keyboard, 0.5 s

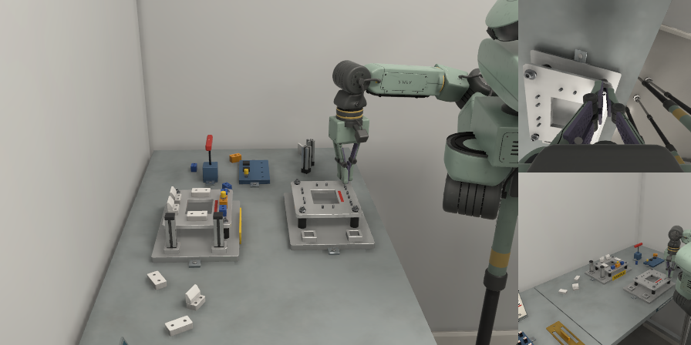R 212 591 1328, 0 100 0, 96 0 27, 4. Base. Camera 669, 0 40 92, 100 1 0

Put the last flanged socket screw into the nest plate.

> d1 z20
